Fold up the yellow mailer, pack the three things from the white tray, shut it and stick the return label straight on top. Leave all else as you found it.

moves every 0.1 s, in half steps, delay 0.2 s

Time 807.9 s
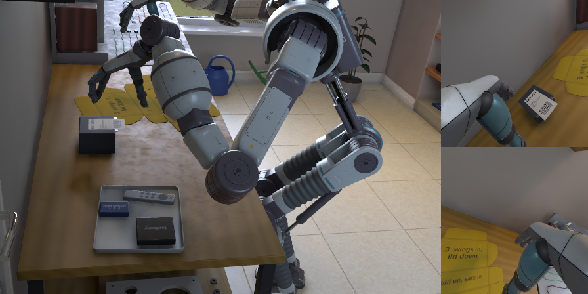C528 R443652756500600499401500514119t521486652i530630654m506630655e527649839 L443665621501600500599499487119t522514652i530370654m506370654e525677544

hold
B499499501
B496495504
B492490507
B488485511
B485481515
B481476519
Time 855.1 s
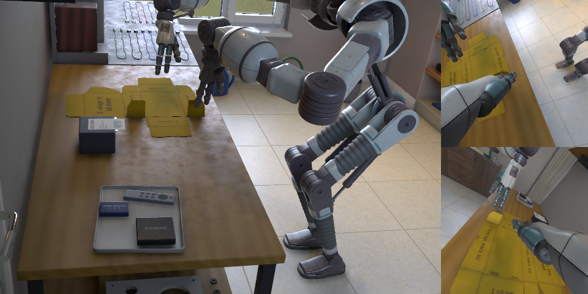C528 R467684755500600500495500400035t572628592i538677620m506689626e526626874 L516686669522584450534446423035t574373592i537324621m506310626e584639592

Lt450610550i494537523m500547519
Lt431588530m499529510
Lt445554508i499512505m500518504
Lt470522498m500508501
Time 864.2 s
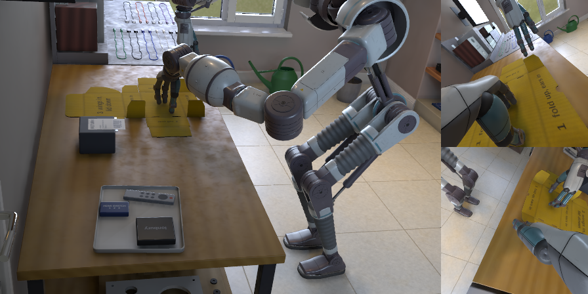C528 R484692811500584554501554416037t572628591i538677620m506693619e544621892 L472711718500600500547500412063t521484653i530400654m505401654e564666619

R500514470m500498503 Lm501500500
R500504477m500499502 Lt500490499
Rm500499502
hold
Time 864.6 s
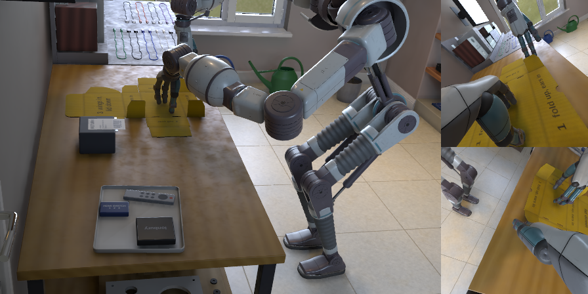C528 R484698807500584554501554416035t572628591i538677620m506690625e542623890 L472711718500600500547500412063t521484653i530400654m506401654e564666619

hold
R496490499 Lt501490500
R498474495e498488499
R498466489m500500499e493482495 Li500504501m499500501
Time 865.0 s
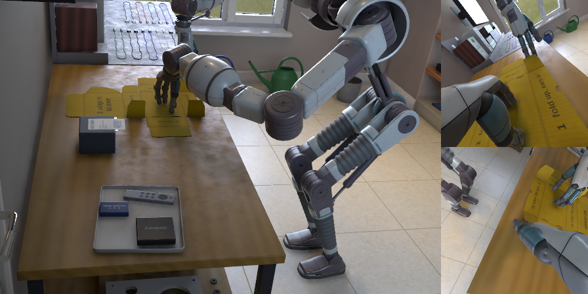C528 R485698807500584554501554416035t572628591i538677620m506690626e542623891 L472711718500600500547500412063t521484653i530400654m506401654e564666619

R499470480 Lt501489500
R502476473
R502478467 Lm500499500
R504478455m500501500 Li500503500
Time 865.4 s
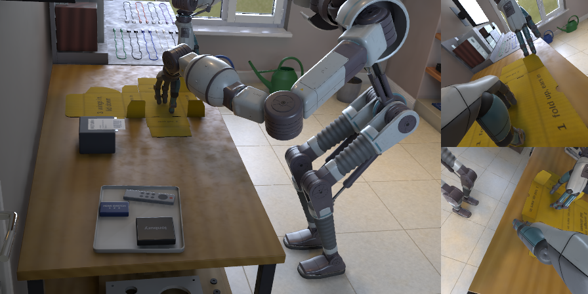C528 R485691804499584554501554416034t572628591i538677620m506689626e540620889 L472711718500600500546500411061t521482653i530401655m506401655e564666619

R508478445 Lt500493499i500503499
R509488435
R510502433i500501499e464498465 Lt500494499
R510524438m500501498e463504461
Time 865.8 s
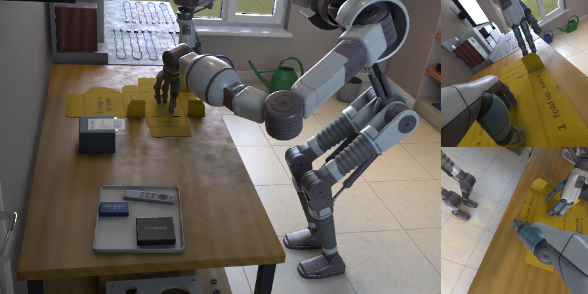C528 R487686795499584554501554416035t572628591i538677620m506689626e534619884 L472711718500600500546500411060t521481653i530401655m506400655e564666619

R508540445e468512465
R505556459e476520472 Lt500494500
R502562473 Lt500495500m500501500
R500544487
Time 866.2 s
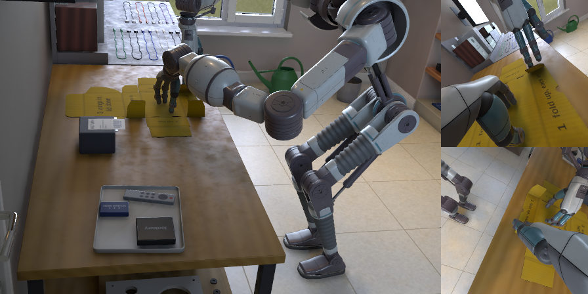C528 R490691782500584555501555416035t572628591i538678619m506689626e527621876 L472711718500600500547500411060t521481653i530401654m506400654e564666619

R498514499
R494482515 Lt501496500
R488448527 Li500503501
R483432547 Lt501496501
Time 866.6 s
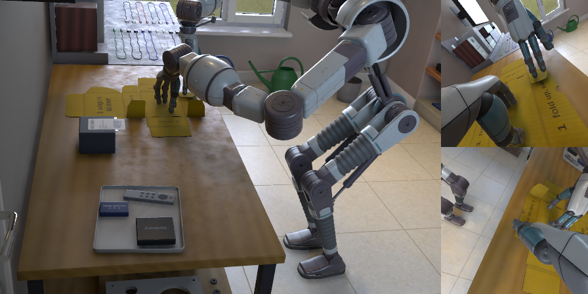C528 R491696781500585552500552415035t572628591i538678619m506689626e528623877 L472711718500600500547500412060t521482653i530401654m506401654e564666619

R482444566
R479466580m500500501e540478541 Li500503500
R470484581 Lt500498500
R437500554
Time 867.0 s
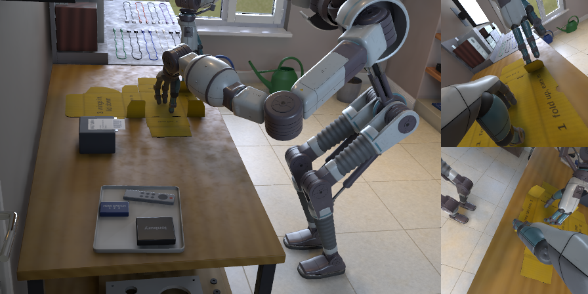C528 R488684791499584554501554416035t572628591i538678619m506690625e535618884 L472711718500600500546500411060t521481653i530401655m506401654e564666619

R404510522 Lm500499500
R384516502e452502452 Lt501498500
R379516500m500500499e449502447 Li501502500
R380514502e450502445
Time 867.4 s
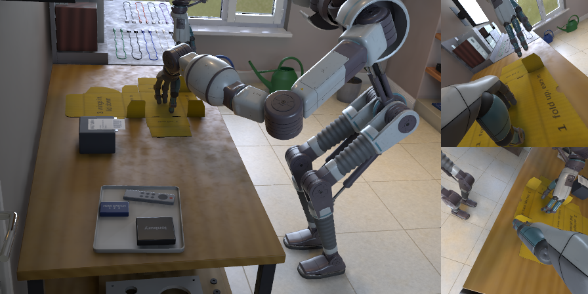C528 R475683801500584554501554416035t572628591i538678619m506690626e533618882 L472711718500600500547500412060t521482653i530402655m506401654e564666619

R382514503m500500499e453504444 Lt500499500i500502500
R382516503e452506439
R385520500e452508435
R408546496m500500501e458518440 Li500501500e508508496
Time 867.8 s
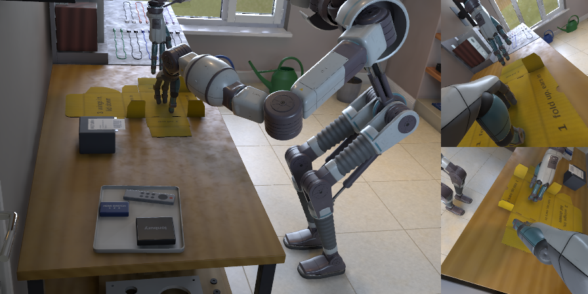C528 R451686802501584554501554416035t572628591i538678619m506690625e523619871 L472711718500600500547500412061t521482653i530402654m506400654e564666619

R434568493e471526453 Lt500499500
R463566495
R485548494 Lt500500501
R499524487
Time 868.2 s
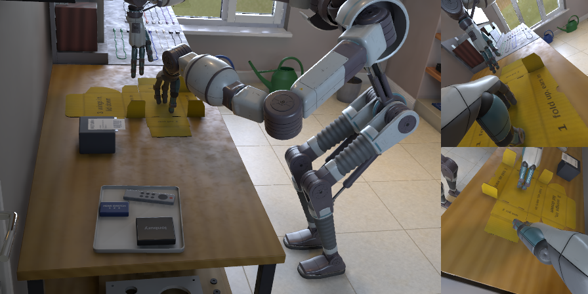C528 R435695801501584554501554416035t572628591i538678619m506690626e516623861 L472711718500600500547500411061t521482653i530401654m506400654e563665619

R502512477m500499500
R502510473 Li500500501
R502508473m501500499 Lt501501500
R500508483m501501498
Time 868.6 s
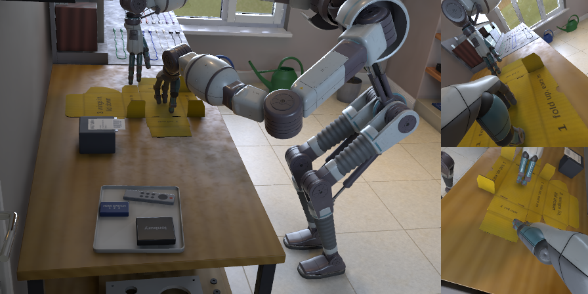C528 R434698799500585553501553415035t572628591i538678619m506689627e516625860 L472711718500600499547499412061t521482653i530402654m506400654e563665619

Rm501502498
hold
Rm501504496
R498508493m501505495 Lt501501500i501499500
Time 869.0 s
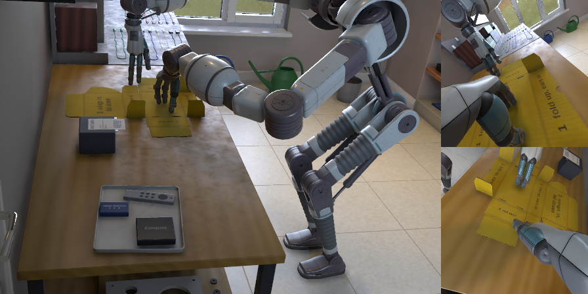C528 R435698797499585552500552415033t572628591i538678619m506685631e515625859 L472711718500600500546500411061t521483653i530402655m506400654e564665619

R498504493m501506494 Li501498500
R497498490m502507493
R497490490m502508491 Lt501502501
R498482489503498499500m502509489
R499474487 Lt500502501
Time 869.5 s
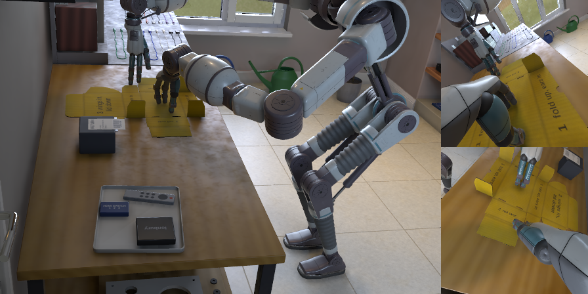C528 R435697796500584554500554416033t572628591i538678619m506685631e515625859 L472711718500600500547500411061t522483653i530402654m506400654e564665619

R500472483m502510488
R501472481e494482493 Li500497500
R501472479m502510488
R500472477m502511486
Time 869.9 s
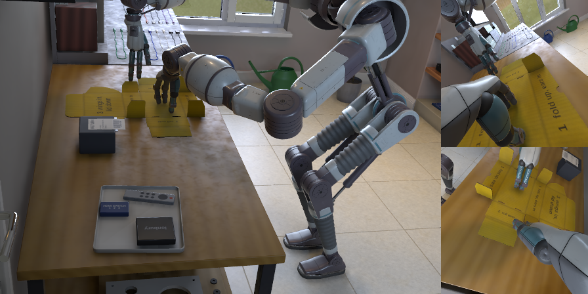C528 R435691796500583555500555417034t572628591i538678619m506686629e515622858 L472711718500600500547500411061t522483653i530402654m506400654e563665619

R500476477m502511486 Li500497501
R499486480m502511486 Lm500501500
Lt500503500
Rm500504494
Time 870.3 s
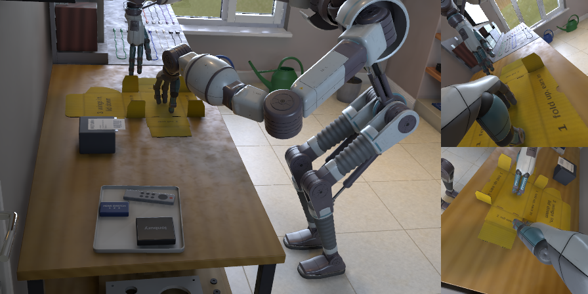C528 R436686792499584554501554416038t572628591i538678619m508696618e514620858 L472711718500600500547500411061t521482653i530401655m506400654e563665619

Lt500504500
Rm499501498 Lt500505501
Rm499499501 Li500497500
R495504509m499499502
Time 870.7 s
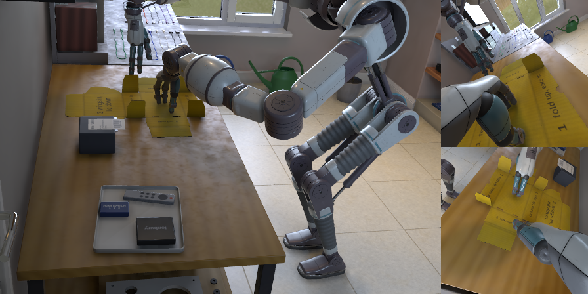C528 R436686792499584554501554416040t572628591i538678619m508699613e514620857 L472711718500600500546500411061t521482653i530402655m506401654e564665618

R490508528m499496506 Li500496500
R487520540m499495507
R489540536m500493509 Lt500505500
R491556524m500495506e507516509 Lt500506500i500496501
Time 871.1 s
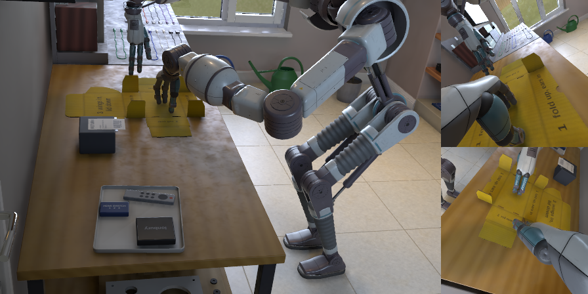C528 R435687797499584554501554416038t572628591i538678619m506695619e515620859 L472711718500600499546500411060t521482653i530401654m506401654e563665619

R493564512e500518500
R498550495
R503530475
R502510471 Li500495500
